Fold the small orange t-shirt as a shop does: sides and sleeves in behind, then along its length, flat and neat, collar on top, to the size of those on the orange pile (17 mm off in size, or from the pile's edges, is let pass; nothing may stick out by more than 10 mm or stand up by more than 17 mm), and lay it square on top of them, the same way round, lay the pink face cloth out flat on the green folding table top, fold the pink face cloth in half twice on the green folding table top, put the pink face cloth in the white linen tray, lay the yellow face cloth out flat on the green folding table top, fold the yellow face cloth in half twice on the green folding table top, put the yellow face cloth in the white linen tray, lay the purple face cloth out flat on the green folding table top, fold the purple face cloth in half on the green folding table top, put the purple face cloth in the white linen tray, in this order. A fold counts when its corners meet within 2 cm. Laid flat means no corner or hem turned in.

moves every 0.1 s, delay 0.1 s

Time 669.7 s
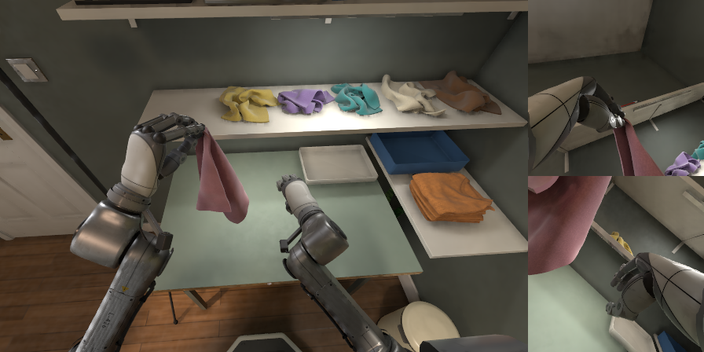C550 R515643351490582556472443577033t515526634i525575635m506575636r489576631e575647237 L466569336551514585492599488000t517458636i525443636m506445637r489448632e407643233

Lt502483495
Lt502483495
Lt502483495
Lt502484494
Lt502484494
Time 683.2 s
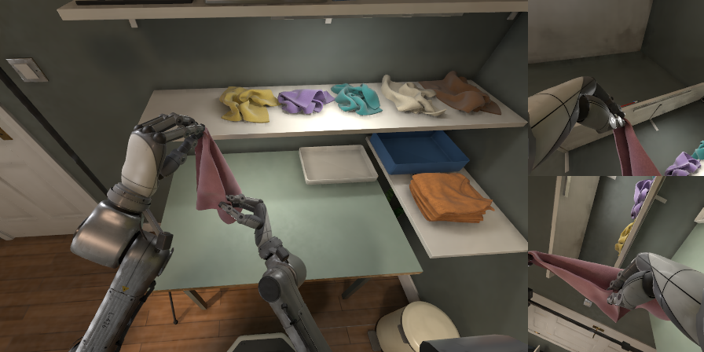C550 R475626333407475527528499596000t517541636i526556636m506556637r489551631e550646216 L466569336551515585492599488000t517458636i525443636m506445637r489448632e407643233

R514501507504501490500t502517495e511502508 L497507506497499502500t502484494
R516502509505501488500t502517495 L496509506497499502500t502484494
R517502509506501488500t502517495 L497510506496499502500t502484494
R516501508506501488500t502517495 L497510506496499502500t502483495
R516501508506502488500t502517495 L497511507496499502500t502483495
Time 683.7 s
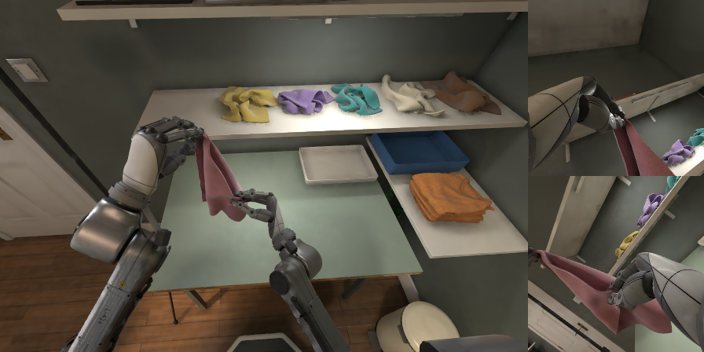C550 R481628337404490527528487595000t517541636i526556636m506556637r489551631e557647220 L464574339550521584490598482000t517458635i525443636m506445637r489448632e404642233

R516500509506502488500t502517494 L497511507496499502500t502483495
R515500509506501488500t502516494 L497511507496499502500t502484494
R515500509506501488500t502516494 L497512507496499502500t502484494
R515500508505501488500t502517495 L497512507497499502500t502484494
R514498508505501488500t502517495 L498512506497499503500t502483495
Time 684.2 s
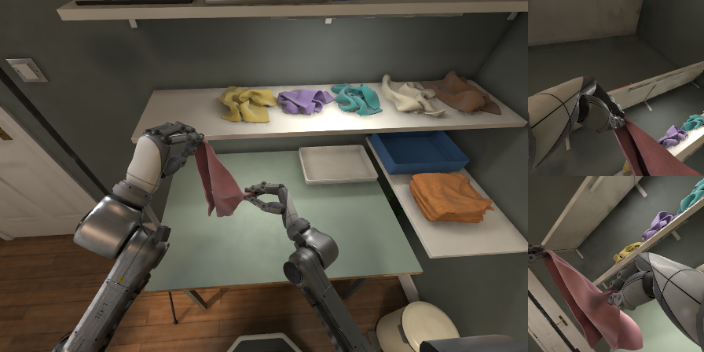C550 R490629343405512529524468592000t517541636i525556636m506556637r489551631e564648226 L461582344547530583486596474000t517458635i525443636m506445637r489448632e401640234

R514499508506502487500t502517495 L498512506496499503500t502483495
R514499508506502487500t502517494 L498513507496499502500t502483495
R513498509506501488500t502517494 L498513507496499502500t502483494
R513498509506501488500t502517494 L499513506496499502500t502483494
R513499508505501488500t502517494 L499514507496499502500t502483494
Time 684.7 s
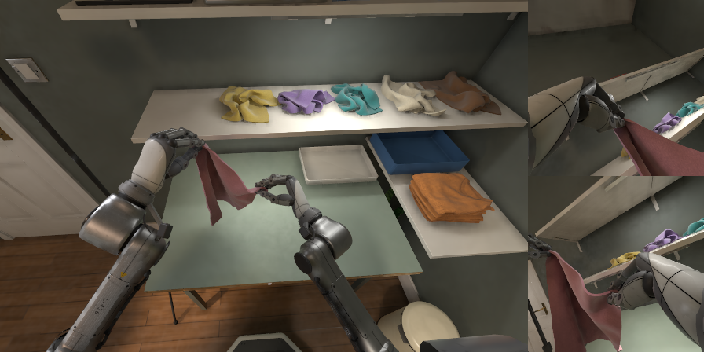C550 R498630349411531534517454587000t517541636i525556636m506556637r489551631e571647231 L460590349544537582483593467000t517458636i525443636m506445637r489448632e398639234

R512498508505501488500t502517494 L500514507496499502500t502483495
R511498508506501488500t502517495 L500514507496499502500t502483495
R511497508506501488500t502517495 L500514507496499502500t502483494
R511497508506502487500t502517495 L500514506497499502500t502483494
R511497508506502487500t502517494 L500515507497499502500t502483494
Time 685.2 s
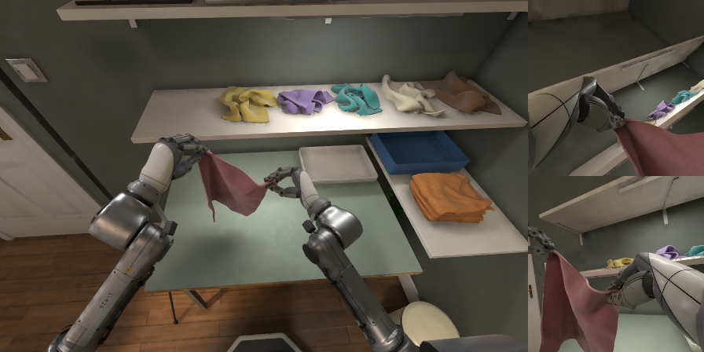C550 R504630354421547540506442581000t517541636i525556636m506556637r489551631e578647237 L459599353541545579480589460000t517458636i525443636m506445637r489448632e397639236

R511497508505501488500t502517494 L501515507496499502500t502483494
R510496508506501488500t502517494 L501516507496499503500t502483494
R510497509506501488500t502517494 L500516507496499503500t502483494
R509497508505501488500t502517494 L500516506496499502500t502483495
R508497508505502487500t502517494 L501516506496499502500t502483495
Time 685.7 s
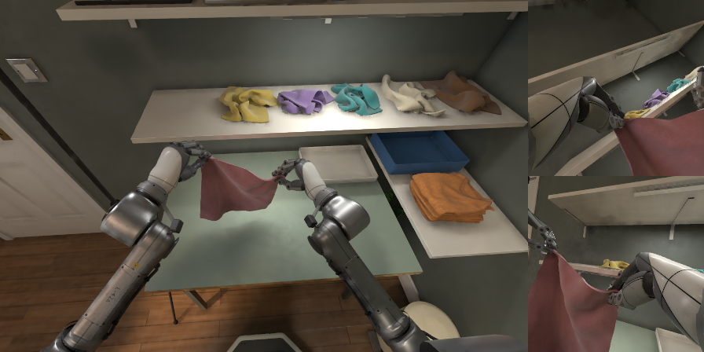C550 R510629360435559547493434574000t517541635i525556636m506556637r489551631e583645244 L459608357538552576477585453000t517458636i525443636m506445637r489448632e397639237

R508496508506502488500t502517495 L501516507496499502500t502483495
R508496508506501488500t502517495 L502516507496499502500t502483494
R507496508506501487500t502517495 L503516507496499502500t502483494
R507496508506501487500t502517494 L503516507496499502500t502483494
R506496507505501488500t502516494 L503516507496499502500t502483494
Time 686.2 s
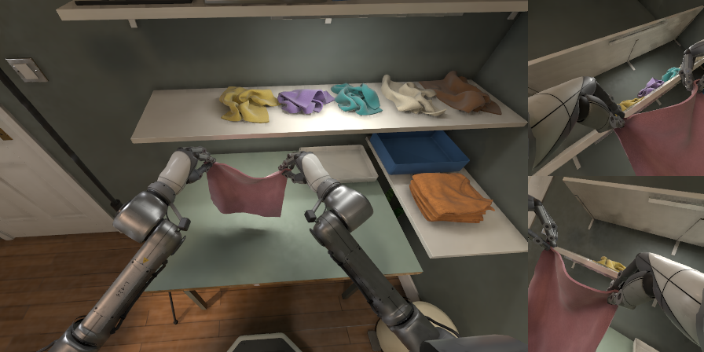C550 R515628365452568556478429567000t517541636i525556636m506556637r489551631e586644250 L460618362535559573475581446000t517458636i525443636m506445637r489448632e399639239

R505496506505501489500t502516494 L504515506497499502500t502483494
R504496505504501491500t502517494 L503513505497499502500t502483495
R504498504503501493500t502517495 L503509503t502483495
R503498503502500495500t502517495 L502506502499500501500t502483495
Rt502517495 Lt502483494
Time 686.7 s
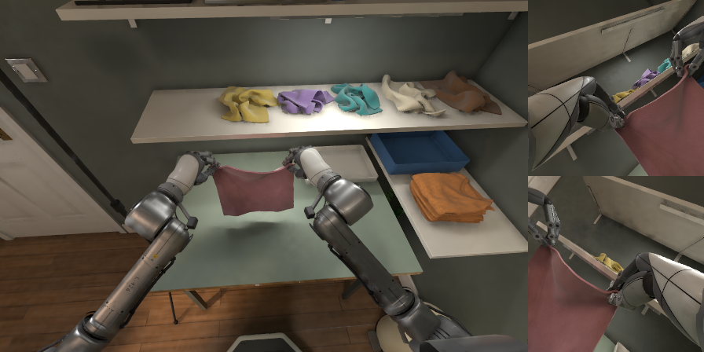C550 R518627369465571561467429563000t517541635i525555636m506555637r489551631e589642255 L461626365532564570474577442000t517458636i525443636m506445637r489448632e401640241

Rt502517494 Lt502483494
Rt502517494 Lt502483494
Rt502517494 Lt502483494
Rt502517494 Lt502483494
Rt502517494 Lt502483495i498509497
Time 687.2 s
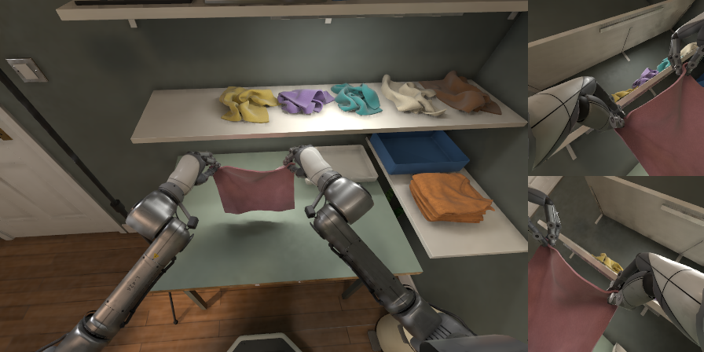C550 R518626369466571562466429562000t517541635i525555636m506555637r489551631e590641256 L461626365532564570473577442000t517458636i525443636m506445637r489448632e401640242

Rt502517494 Lt502483495
Rt502517495 Lt502483495
Rt502517495 Lt502483494
Rt502517495 Lt502483494i498510496
Rt502517494 Lt502483494
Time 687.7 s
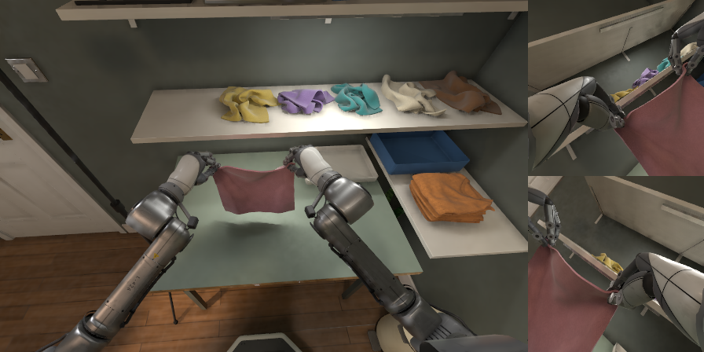C550 R518626369466571562466429562000t517541636i525556636m506556637r489551631e590641256 L461626365532564570473577442000t517458636i525444636m506445637r489448632e401640242

Rt502516494 Lt502482494
Rt502516494 Lt502483495
Rt502517494 Lt502483495
Rt502517495 Lt502483495
Rt502517495 Lt502483494
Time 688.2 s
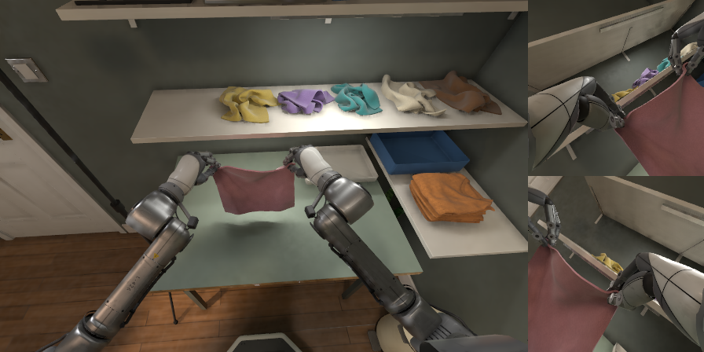C550 R518626369466571562466429562000t517541635i525555636m506555637r489551631e590641256 L461626365532564570473577442000t517458636i525443636m506445637r489448632e401640242

Rt502517495 Lt502483494
Rt502517494 Lt502483494
Rt502517494 Lt502483494
Rt502517494 Lt502483495
Rt502517494 Lt502483495
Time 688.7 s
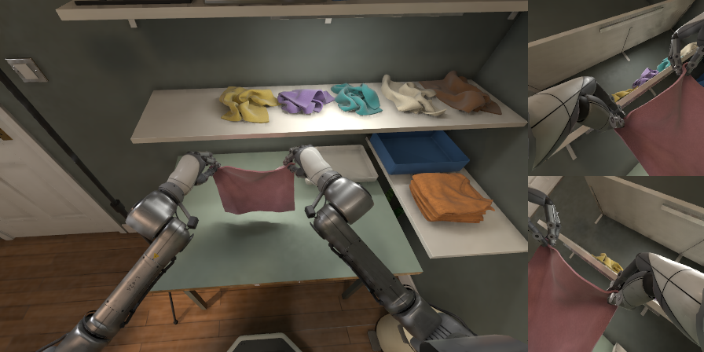C550 R518626369466571562466429562000t517541635i525555636m506555637r489551631e590641256 L461626365532564570473577442000t517458636i525444636m506445637r489448632e401640242

Rt502517494 Lt502483495
Rt502517495 Lt502483494
Rt502517495 Lt502483494
Rt502517495 Lt502483494
Rt502517494 Lt502483494
